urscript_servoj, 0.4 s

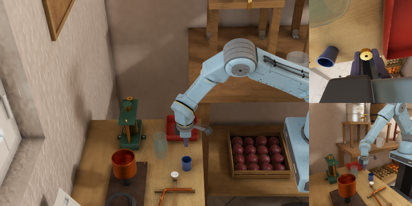R joints -12 54 -21 102 22 36 -37, 577 -22 52, -2 -2 -100, 0 -100 2, 25. Torso joints 583. Camera 544 1181 1224, 10 -78 -62, -100 -7 -6
servoj([-0.2166, 0.9373, -0.3644, 1.7763, 0.3792, 0.6368, -0.6514])
rq_move(167)
set_torso([0.583])

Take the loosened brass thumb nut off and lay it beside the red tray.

servoj([-0.1973, 0.9870, -0.3336, 1.7667, 0.4115, 0.5826, -0.6498])
rq_move(201)
